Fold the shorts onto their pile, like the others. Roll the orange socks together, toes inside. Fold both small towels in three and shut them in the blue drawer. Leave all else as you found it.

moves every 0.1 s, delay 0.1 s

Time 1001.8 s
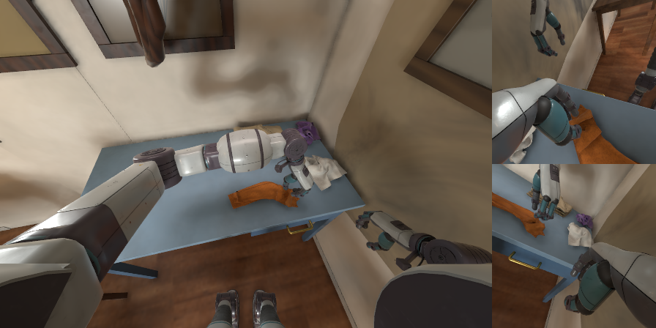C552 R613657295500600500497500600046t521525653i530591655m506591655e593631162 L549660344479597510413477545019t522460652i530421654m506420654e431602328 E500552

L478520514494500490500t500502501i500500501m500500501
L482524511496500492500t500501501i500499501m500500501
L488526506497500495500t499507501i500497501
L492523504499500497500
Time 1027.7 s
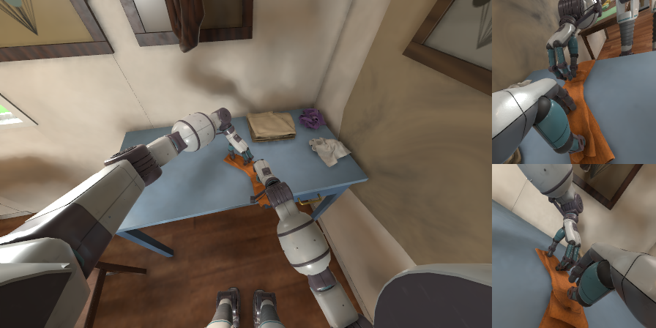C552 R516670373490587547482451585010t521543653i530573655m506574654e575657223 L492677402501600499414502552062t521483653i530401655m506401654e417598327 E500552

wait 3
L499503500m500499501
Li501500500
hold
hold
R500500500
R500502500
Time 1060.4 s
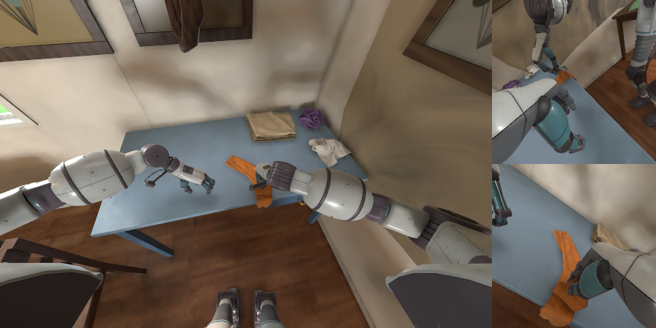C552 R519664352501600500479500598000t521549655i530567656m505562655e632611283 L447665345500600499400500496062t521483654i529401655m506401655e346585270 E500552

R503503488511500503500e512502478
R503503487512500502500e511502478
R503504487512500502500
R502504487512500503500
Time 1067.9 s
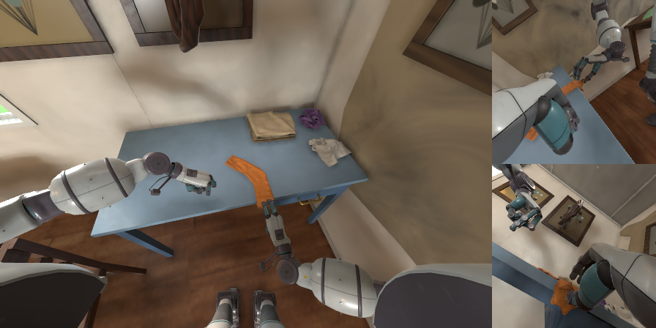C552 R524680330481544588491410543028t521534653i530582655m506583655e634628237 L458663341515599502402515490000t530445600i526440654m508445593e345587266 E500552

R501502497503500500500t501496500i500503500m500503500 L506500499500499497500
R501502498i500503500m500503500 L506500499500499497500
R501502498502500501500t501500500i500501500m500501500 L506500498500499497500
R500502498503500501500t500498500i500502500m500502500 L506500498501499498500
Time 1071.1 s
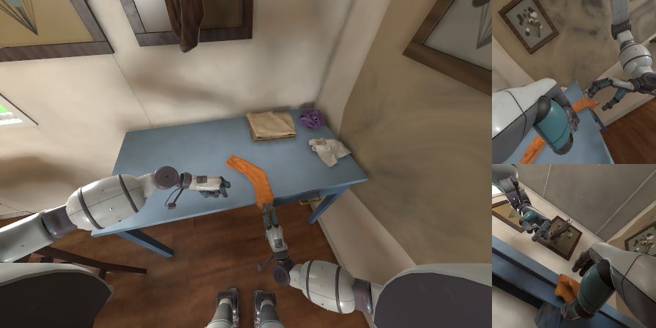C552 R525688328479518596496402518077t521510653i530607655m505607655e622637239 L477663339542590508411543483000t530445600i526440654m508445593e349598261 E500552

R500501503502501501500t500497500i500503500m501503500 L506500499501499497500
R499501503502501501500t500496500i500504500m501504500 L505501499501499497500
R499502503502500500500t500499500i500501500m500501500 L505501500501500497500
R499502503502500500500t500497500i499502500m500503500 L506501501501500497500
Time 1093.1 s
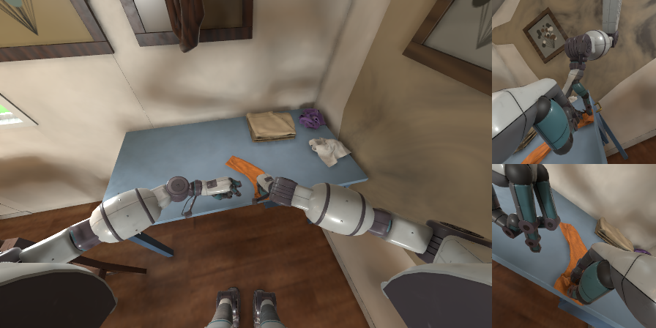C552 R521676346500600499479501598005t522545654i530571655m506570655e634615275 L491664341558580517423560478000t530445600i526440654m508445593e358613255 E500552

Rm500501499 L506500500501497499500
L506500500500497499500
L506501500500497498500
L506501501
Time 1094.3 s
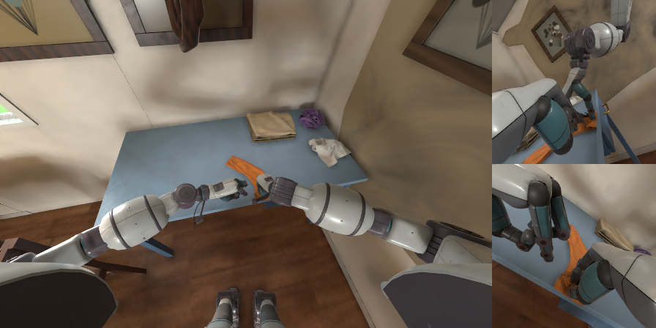C552 R521676346500600499479501598006t522545654i530571655m506571655e634615275 L499665342559577525429564471000t530445600i526440654m508445593e362618253 E500552

L506502501500497499500
L506501500500497499500
L506501501501498499500e503504500
L506502500501498499500e504505499
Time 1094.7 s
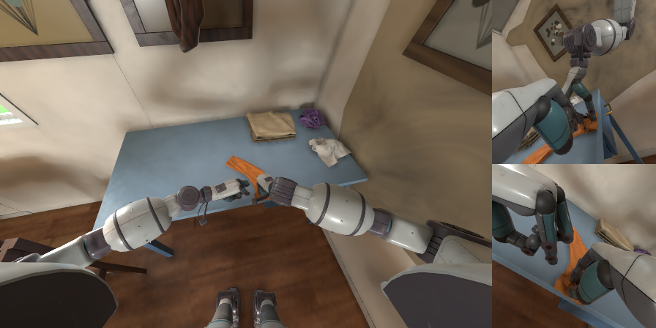C552 R521676346500600499479501598006t522545654i530571654m506571655e634615275 L501666342560576527431565469000t530445600i526440654m508445593e363619253 E500552

L506503500500498499500e504505499
L506502501500498499500e504505499
Ri500500501 L506503501500498499500e505505499
L505503501501498499500e505505498
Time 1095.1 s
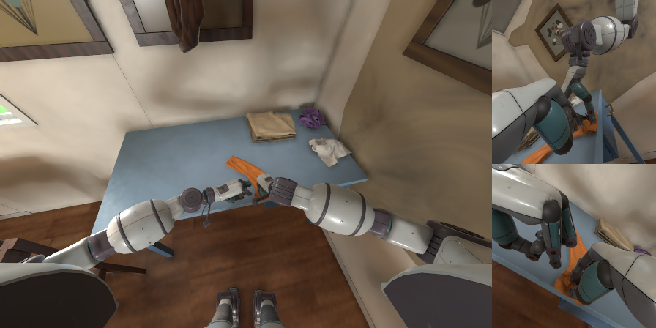C552 R521676346500600499479501598006t522545654i530571654m506571655e634615275 L504666342560575529433567467000t530445600i526440654m508445593e365621253 E500552

L505502501501498499500
Ri500499500 L505504500
L506504501500498499500
Ri500500499m500500499 L506503501
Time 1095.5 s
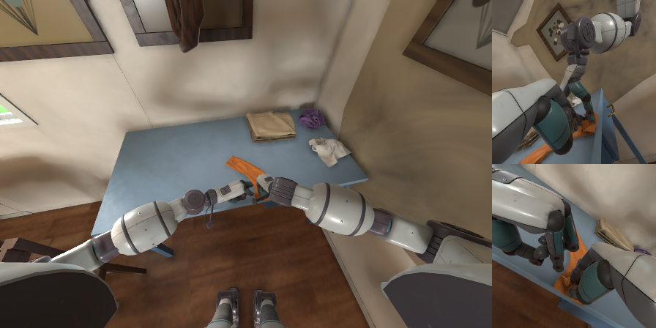C552 R521676346500600499479501598006t522545654i530571655m506571655e634615275 L505668343560574531434568467000t530445600i526440654m508445593e367623253 E500552

L506503501501498499500
L505502501
L505504500500498499500
Rm500500501 L505503501
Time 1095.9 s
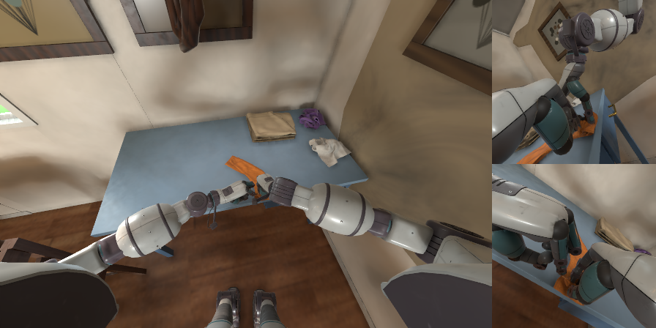C552 R521676346500600499479501598006t522545654i530571654m506571654e634615275 L508669343560573533436569465000t530445600i526440654m508445593e369626251 E500552

L506504501500498500500
L505503501501498500500
L504503500
L503502500
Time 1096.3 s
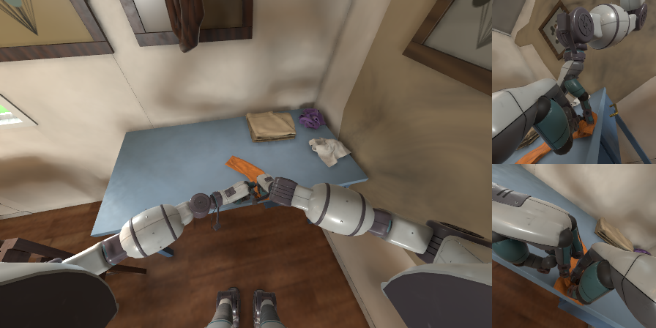C552 R521676346500600499479500598006t522545654i530571654m506571654e634615275 L510670344560572535437569464000t530445600i526440654m508445593e371627252 E500552

hold
hold
Rm500501500
hold
L500502500500500499500
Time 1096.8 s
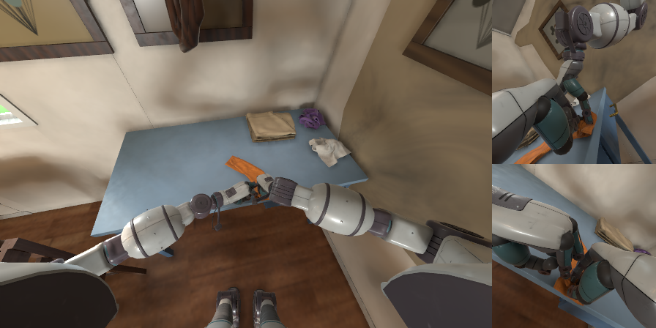C552 R521676346500600500479500598006t522545654i530571654m506571654e634615275 L510670344560572535437569464000t530445600i526440654m508445593e371628252 E500552

L501504500
Ri500499501 L501507499
L501506501
L502507500
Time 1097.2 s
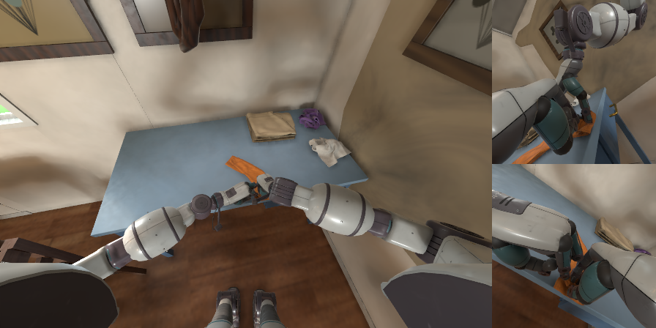C552 R521676346500600500479500598006t522545654i530571655m506571654e634615275 L511672344560572535438570464000t530445600i526440654m508445593e374631248 E500552

L502505501
L501506501
Ri501500499 L501506500
Ri501501499m500499500 L502507500
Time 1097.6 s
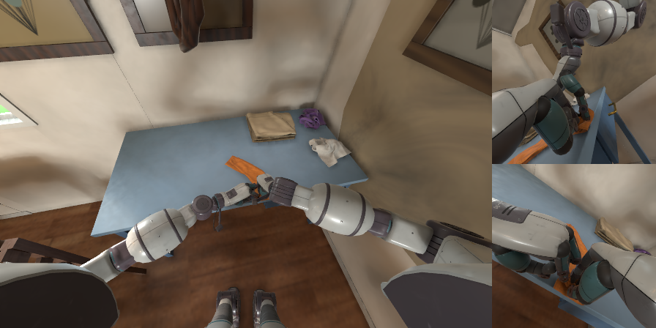C552 R521676346500600500479500598005t522545654i530570655m506571654e634615275 L511674344560572535438570464000t530445600i526440654m508445593e376633246 E500552

L502506500
Ri500501500m500499501 L501506501
hold
Ri499500500 L501503500
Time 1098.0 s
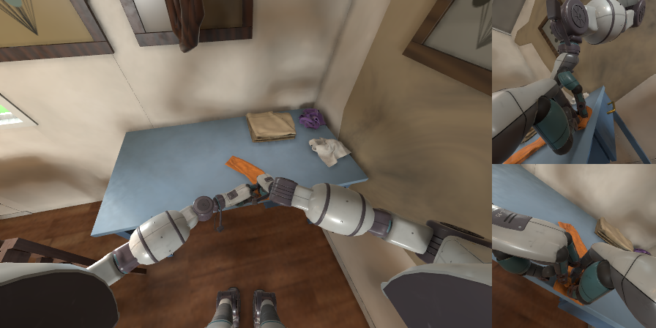C552 R521676346500600500479500598006t522545654i531571654m506571655e634615275 L512677344560572535438570464000t530445600i526440654m508445593e379635244 E500552

Li500501500
hold
Rm500501499
L500501500i500502499
R502501497 L500501499
R503501495501499500500 L500502498
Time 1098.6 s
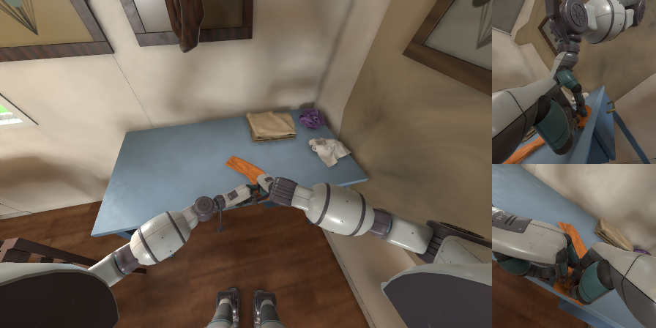C552 R521676346500600500479500598006t522545654i530571654m506571655e634615275 L512677344560572535438570464000t530445600i526440654m508445593e379636244 E500552

R503501495 L500501497i500502499
R503501496500500500500 L501501496i500503499
R502501497i500499500 L501500496i501504499
R502500497500500500500t500499499i500500501m500501500 L501501497i501505499
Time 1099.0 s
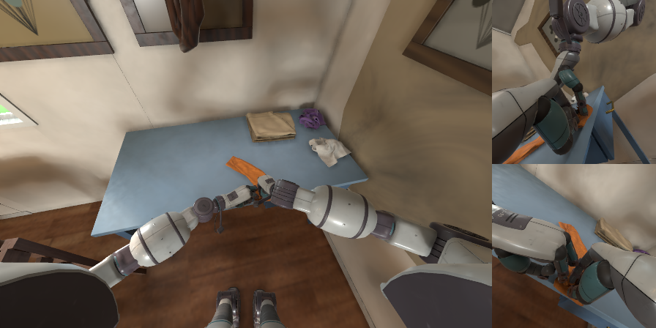C552 R522676345500600501479499598006t522545654i530571654m506571654e635615273 L512677343560572535438570464000t530445600i526440653m508445593e379636243 E500552

R501498497503500500500m500501501 Li500502499
R501495497506500501500t500498500i500502500m500502501e506498494 Li500502499
R502492496509500502500t500497500i500503499m500504500 Li500502499
R503491496512500503500m500502500
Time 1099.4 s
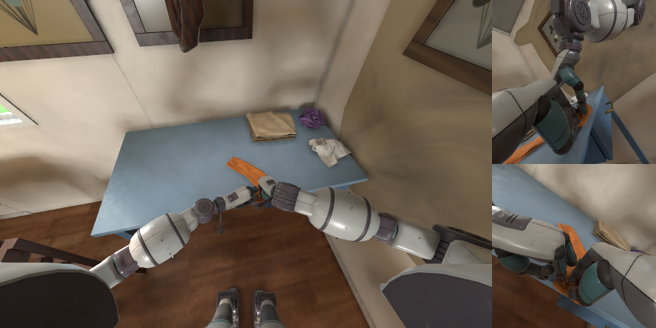C552 R523675343499600504479496598008t522544653i530572655m506573655e636614271 L512677342560572535438570464000t530445600i526441653m508445593e379636243 E500552

R502492495514500503500t500495500i500505500m500504500 L500500500
R502495494515500503500t500498500i500502500m500501500
R501498494515500503500t500495500i500504500m500504500 Li500501499
R501502494515500503500t500498500i500501500m500502500
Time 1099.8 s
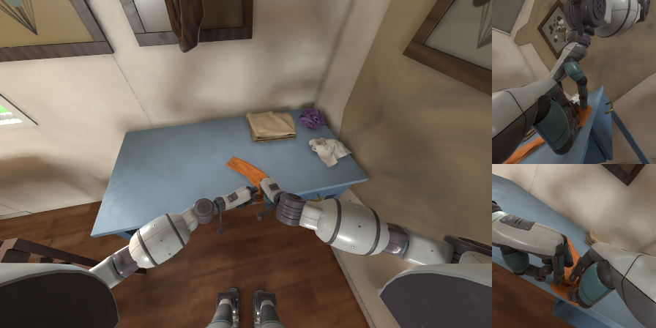C552 R523672342496598522479478595016t521540653i530577655m506576655e640615263 L512677342560572535438570464000t530445600i526442653m508445593e379636242 E500552

R501504494516500504500t500495500i500505500m500505500 Li500501499
R501505494517500504500t500498500i500502500m500502500e502507472 Li500502499
R501506494518500504500t500495500i500505500m500504500e500507473 Li500503499
R501506494518500504500t500498500i500502500m500501500e498509474 Li501505498e499499501
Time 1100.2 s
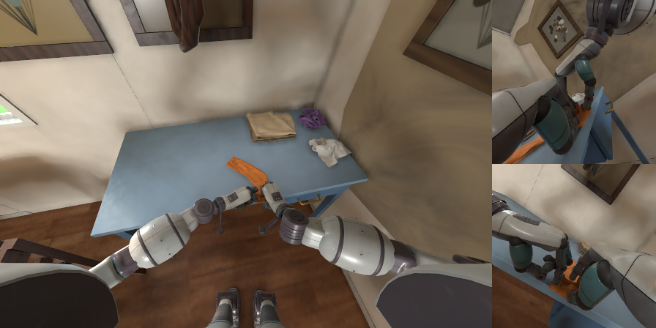C552 R524672341491590542481457588024t521536653i530580654m506580655e641617253 L512677342560572535438570464000t530445600i526443652m508445593e379636242 E500552

R501508494517500504500t500495500i500504500m500505500 Li501506498
R500508495516500503500t500498500i500501500m500502500 Li501505498
R500507498516500503500t500495500i500504500m500505500 Li501505498
R500509498516500503500t500499500i500502500m500501500
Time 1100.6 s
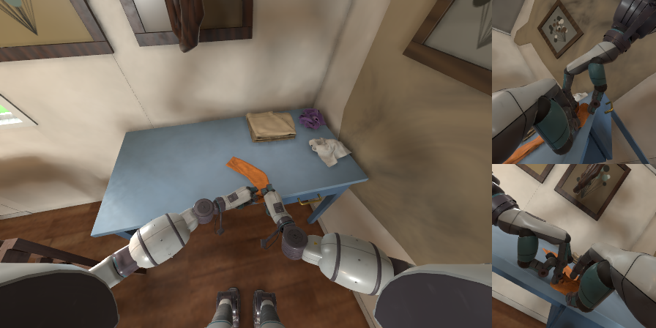C552 R524674340487578561484438576032t521532653i530584655m506584655e640621243 L512677342560572535438570464000t530445600i527448650m508445593e379635243 E500552

R500511498516500504500t500497500i500504500m500503500
R500512498515500503500i500502500 Li500503499
R500511499511500503500t500498500i500502500m500502500
R500510499507500502500
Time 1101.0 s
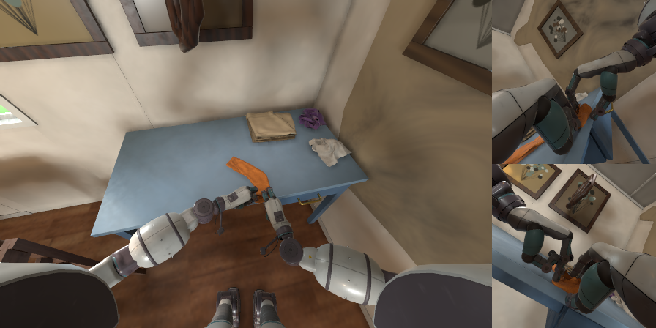C552 R524677340484563576487422561038t521529653i530587655m506587655e636625238 L512677342560572535438570464000t530445600i527449650m508445593e379635243 E500552

R500508500504500501500
R500506500m500499500 Li501503498
R500506501t501504500i500497500m500498500
R500505501t500501500i500498500 Li500502499
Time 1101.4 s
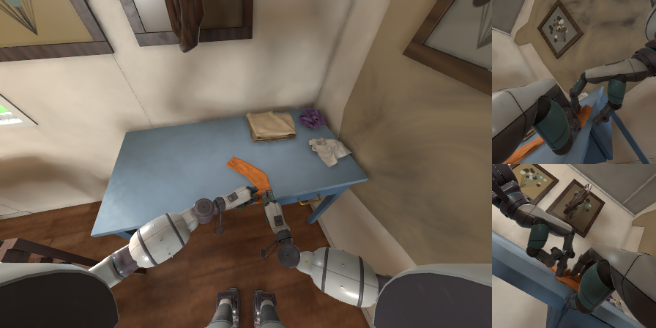C552 R524680339483557580488418556039t521528653i530588655m506588655e634627237 L512677342560572535438570464000t530446600i527449650m508445593e379635243 E500552

Rt501503500i500498500
R500501500t500499500
Li500501499
hold
Rm500498499
R499501500t500501500i500499500 L500499500
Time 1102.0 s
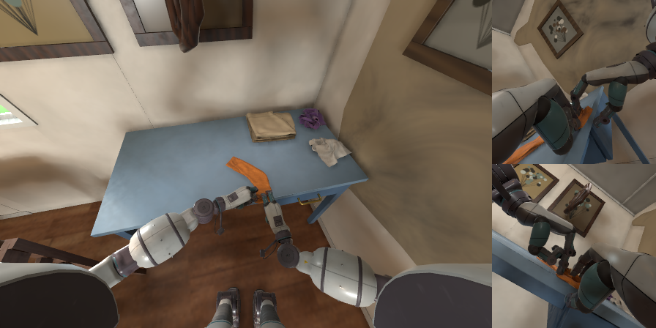C552 R524681340483557580488418556036t521530653i530586655m506587655e634628237 L512677342560572535438570464000t530445600i528450649m508445593e379635243 E500552

R499502500499500500500t500499500m500499500 L499496500i500501500
Rt500503500i500497500m500498500 L497493500
Rm500499500 L496491499i499497502
Rt500499500i500499500 L495490499i498493504
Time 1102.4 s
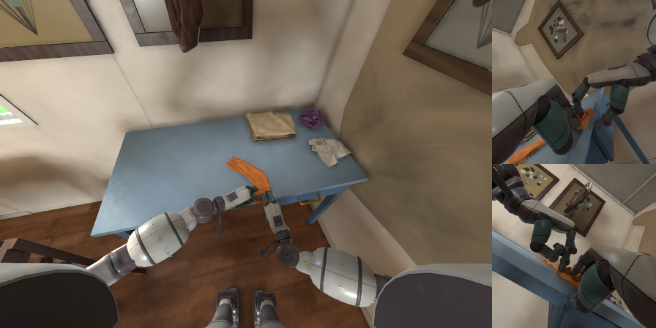C552 R524682340483558580488418556035t521531653i530585655m506586655e634628237 L511675342560572535438570464000t530445600i527449650m508445593e377634244 E500552

R500501499t500501500i500496500m500496500 L494489499i499492503
R500500499i500498500m500498500e501498503 L493490500499501501500
R500499498t500504499i500496499 L493491500499503502500e484483516
Rt500501500i500496499m500497499 L492492502499504502500i500499500e485483517
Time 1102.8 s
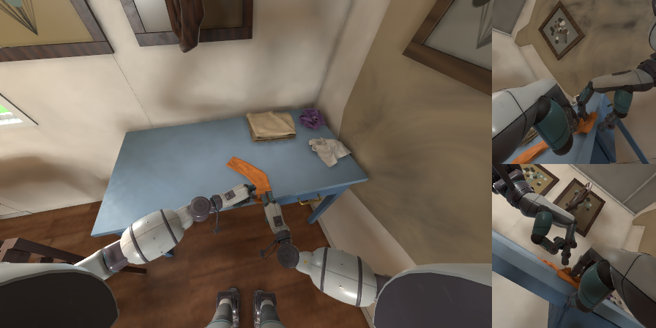C552 R524682339483558580488418556033t521531653i530585655m505585655e634628237 L510672341560572534437569464000t530446600i526441653m508445593e372630247 E500552

R500501497t500503501i500494500m500494500 L492494500499504502500e487485514
R500498498t500502501i500495500 L491492500499504502500e487484513
R501497498499500500500t500504500i500494500m500494500 L491493499499504502500e488485511
R501498498t500505499i500493499m500493499 L490494500499504502500
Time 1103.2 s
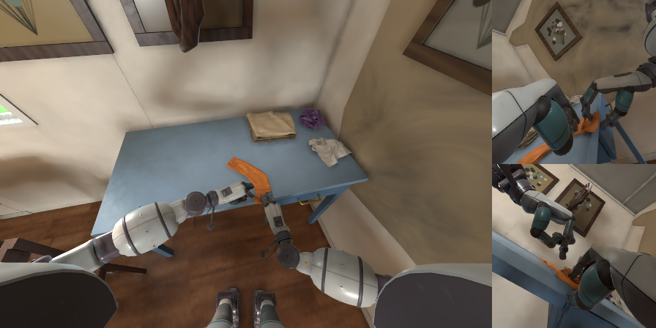C552 R524681339483558580488418556026t521535654i530581655m505581655e634627238 L506669341559575530433567467000t530446600i526441653m508445593e367623253 E500552

R500498499498500499500t500505499i500493499m500493499 L490494500499504502500
R500497499t500504500i500493499m501493499 L489494501499504502500
Ri500494500m501494500 L489495500499504502500
R500498499t500503501i500495500m500494500 L488495500499504502500
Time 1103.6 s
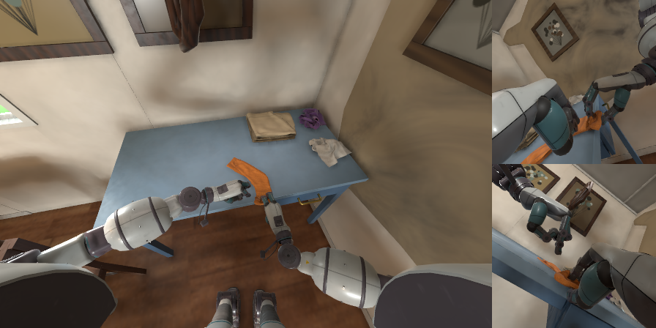C552 R524680338483559579487419558015t522540653i530575655m506575655e635627237 L502667341559577526430564470000t530446600i526441653m508445593e363618255 E500552

Rt500504500i500494499m500494499 L488495501499504502500
R500499500t500505500i500492499m500493499 L487496501498505502500
Rt500507499m500493499 L487497500498505502500
Ri500498499m500498499 L487498500499504502500
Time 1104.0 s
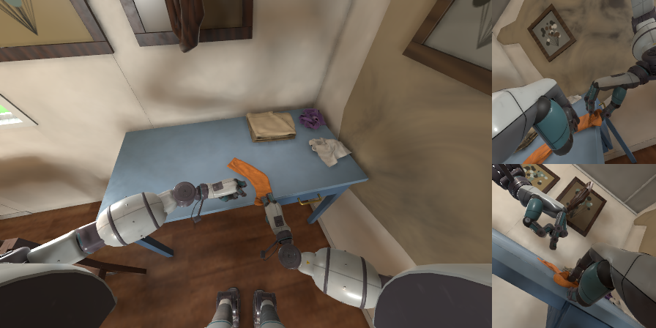C552 R524679338483559579487419558010t522541654i530572655m506571656e636626237 L497665341558578522427562473000t530446600i526441653m508445593e360614256 E500552

Rt500505498i499495498m500496498 L488499500499503502500
Rt500509498i499492498m501494498 L490499500499503502500
Rt501512496i499489497m501492497 L492499501
Rt500504499i500496499m500496498 L495501501500501501500
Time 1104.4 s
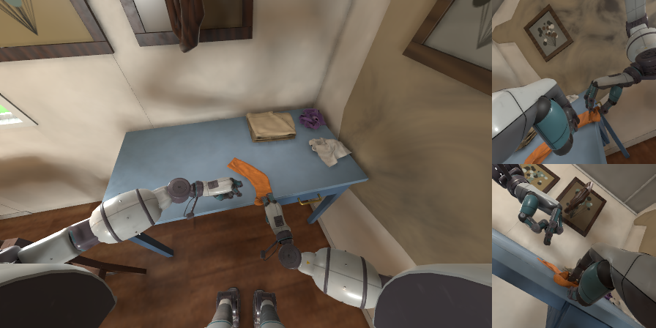C552 R524679338483559579487419558008t521543654i530571656m506571656e636626237 L492664341557580518423559476000t530446600i526441653m508445593e357612256 E500552

Rt501509498i500493498m500495498 L498501500
Rt501513496i500490496m500493497
Rt501515496
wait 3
R499499501494500499500
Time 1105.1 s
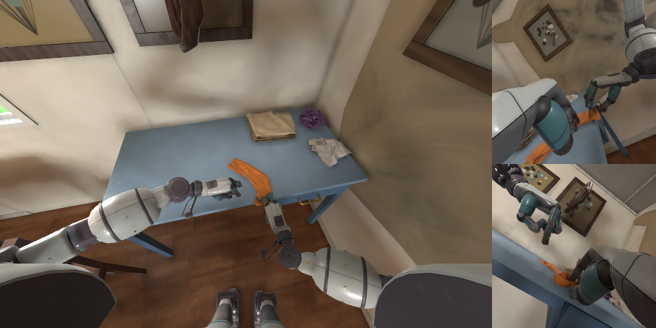C552 R524679338483559579487419558006t521544653i530571655m505570656e636626237 L491664341556581518423559476000t530446600i526441653m508445593e357611256 E500552

R499497503488500498500
R499495503485500498500
R499495502484500497500
R499495502483500497500
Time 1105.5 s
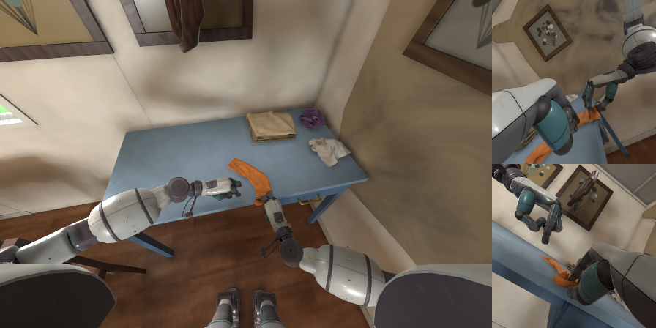C552 R524678338484567573486426565005t521544653i530570655m505570656e637625238 L491664341556581518423559476000t530446600i526441653m508445593e357611256 E500552

R499495502483500497500e507490518
R499495503484500496500
R499495503484500496500
R499496503483500496500
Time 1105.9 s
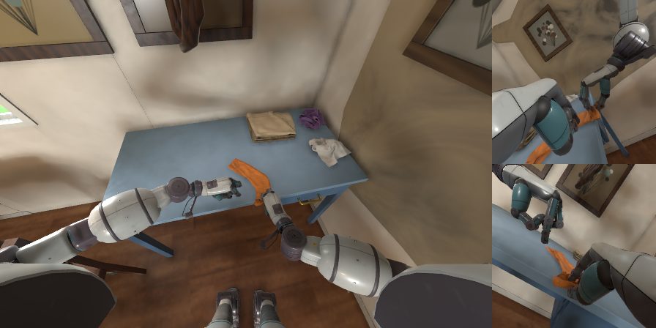C552 R524677338488582556483443580005t521544654i530570655m505569655e640621244 L491664341556581518423559476000t530446600i526441653m508445593e357611256 E500552

R500495504482500497500
R499495504482499497500
R499496505482500496500
R498497505482500496500i499491497e496493532
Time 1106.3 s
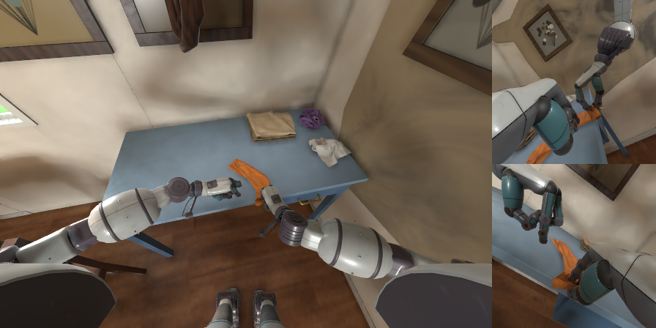C552 R524675339492594533481466592005t521544654i530569655m505569655e640618253 L491664341556581518423559476000t530446600i526441653m508445593e357611256 E500552

R498496506482500496500e495492533
R499496506482500496500e494492532 Le499497503
R498497506482500496500
R498498506482500497500
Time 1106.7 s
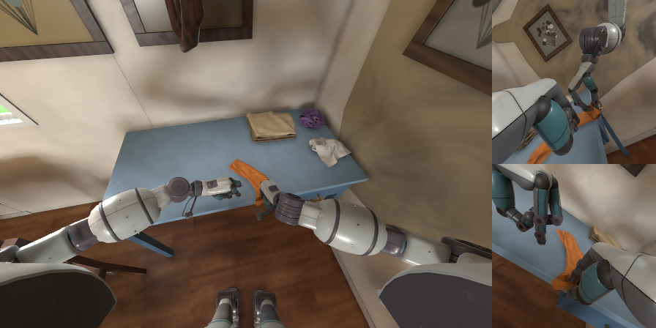C552 R524675340497599513479487597005t521543654i530568655m505568655e638616265 L491664341556581518423559476000t530446600i526441653m508445593e357611256 E500552

R498497507482500497500
R499497507483500496500
R498498506483500496500
R499499506482500496500m501495498
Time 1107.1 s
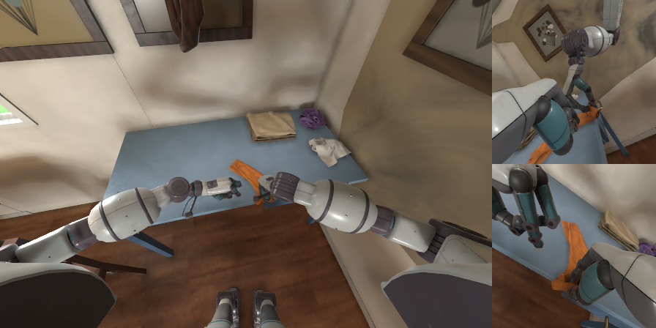C552 R523674342503599486479514597004t521543654i529568654m505568655e633614276 L491664341556581518423559476000t530446600i526441653m508445593e356610257 E500552

R498499507482500496500
R499499507483500496500e484496527
R498499507483500497500
R499499507484500497500
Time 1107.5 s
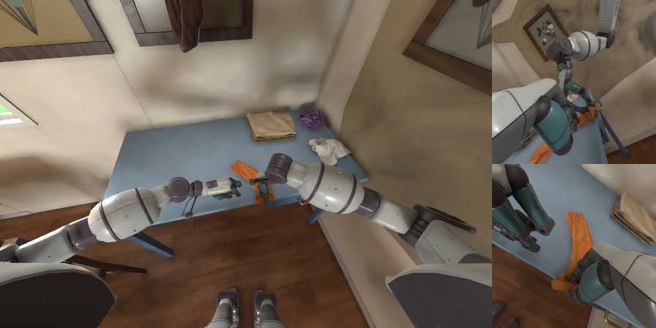C552 R523673343508592463481538590004t521543654i529568654m506568655e627614287 L491664341556581518423559476000t530446600i526441653m508445593e356610257 E500552

R498500506484500497500
R499501506485500496500
R499501506485500496500
R498500506486500497500
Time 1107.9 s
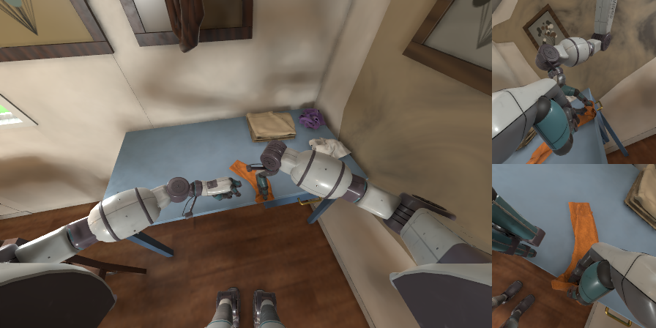C552 R522673344512582443483558580004t521543654i529567654m506568655e620613295 L491664341556581518423559476000t530446600i526441653m508445593e356610257 E500552

R498501505486500497500
R499502505487500497500
R499502505487500497500
R499501505487500497500
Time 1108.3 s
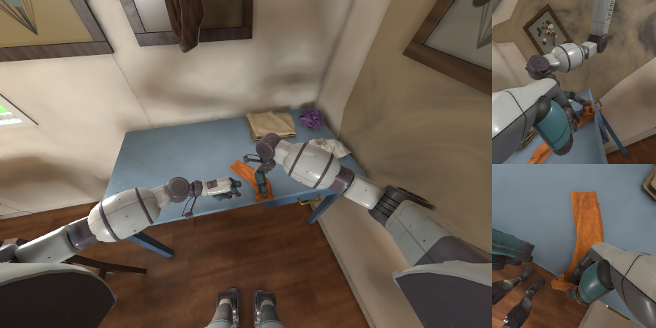C552 R522673346515568429486573567004t521543654i529567654m506568655e612614301 L491664341556581518423559476000t530446600i526441653m508445593e356610257 E500552

R498501504488499498500e485493517
R499501503493500498500e492491513
hold
R500501500500500500500
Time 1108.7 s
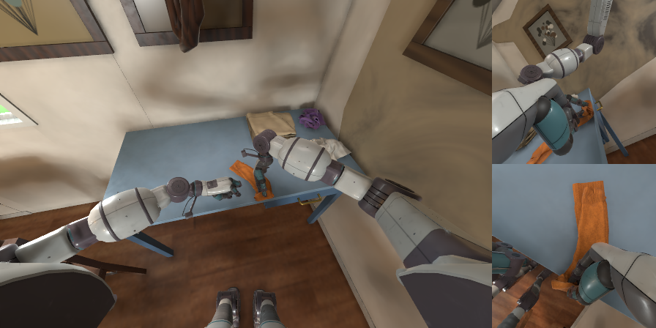C552 R522673347517556419488583555004t521543654i529567654m506567655e607612307 L491664341556581518423559476000t530446600i526441653m508445593e357610257 E500552

hold
hold
R501498500504500501500
R501496500509500501500
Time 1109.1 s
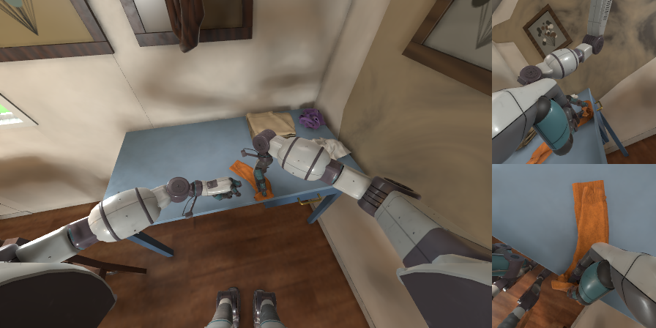C552 R521673347517556419488583555004t521543654i529567654m506567655e606612308 L491664341556581518423559476000t530446600i526441653m508445593e356610257 E500552

R500496500512500502500t501512496i500495498m500497498
R499497500513500503500t501507498i500499499m500500499
R500499501513500503500t500502499i500503500m500503500
R500499502514500503500i500503500m500503500
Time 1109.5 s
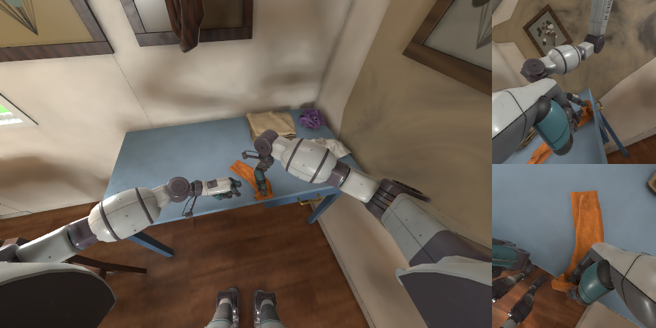C552 R521672348516568428486574566005t521543654i530568654m506568654e612611304 L491664341556581518423559476000t530446600i526441653m508445593e357610257 E500552

R500501503516500503500t500500499i500505500m500505500
R499501502517500504500i500503500m500503500
R500500502517500504500t500497500i500505500m500506500
R500500501517500504500t500498500i500502500m500502500
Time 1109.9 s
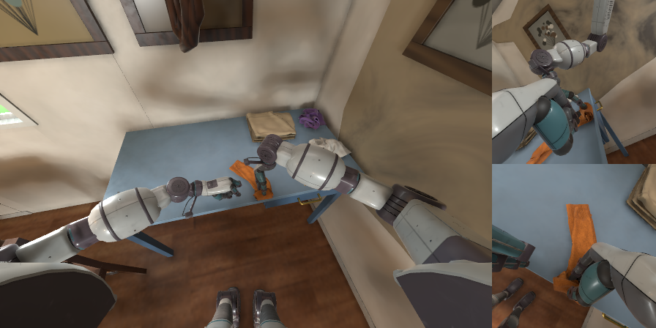C552 R521673350513582444483557580010t521543653i530574654m506574655e618611299 L491665341556581518423559476000t530446600i526441653m508445593e357610257 E500552

R500500501517500504500t500495500i500503500m500503500
R499500501517500504500t500498500i500501500m500501500
R500501501516500504500t500495500i500504500m500504500
R500501500516500504500t500499500i500502500m500501500e515501482
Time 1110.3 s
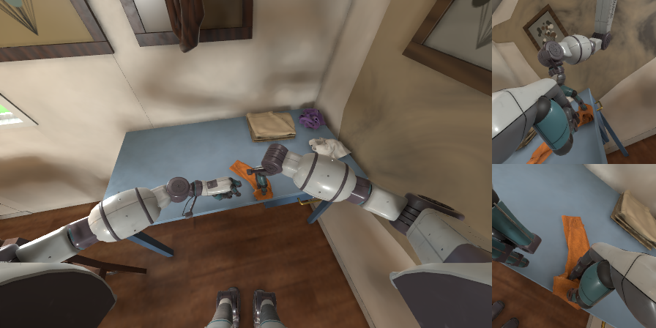C552 R521673351508593465480536591017t521539653i530577654m506577655e625612292 L491664341556581518423559476000t530446600i526441653m508445593e357610257 E500552

R501502500516500503500t500495500i500505500m500504500
R500501500516500503500t500498500i500501500m500501500
R500501500515500503500t500495500i500504500m500505500
R500501500514500503500t501499500i500501500m500502500
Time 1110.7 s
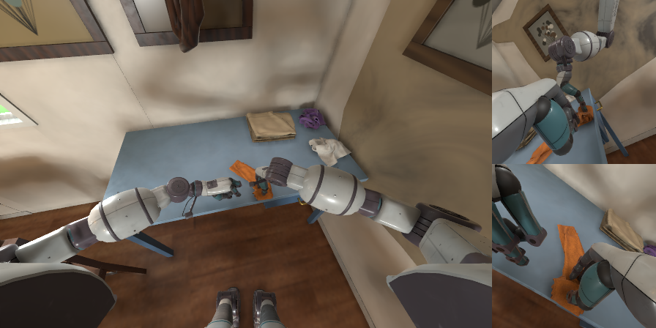C552 R521673352503599486479514597025t521535653i530581654m506580655e630612285 L491664341556581518423559476000t530446600i526441653m508445593e356610257 E500552

R500503500512500503500t501496500i500505500m500505500
R500502500512500503500t500499500i500502500m500501500
R500501500511500503500t500495500i500505500m500504500
R500501499511500502500t500498500i500501500m500501500
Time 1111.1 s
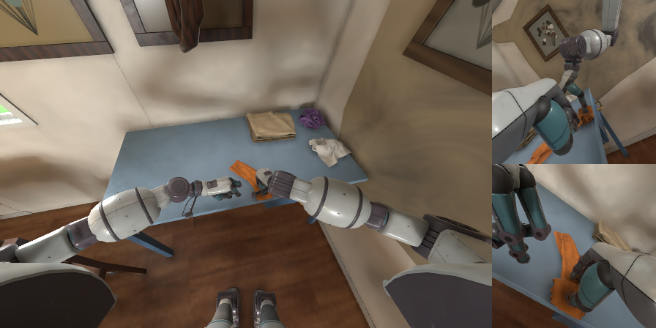C552 R520673353499600504478496598032t521532653i530584654m506585655e633614278 L491664341556581518423559476000t530446600i526441653m508445593e356610257 E500552

R500500500510500502500t500495500i500504500m500504500e505503487
R500500499509500502500t500494500i500504500m500505500
R500500500506500502500t500493500
hold
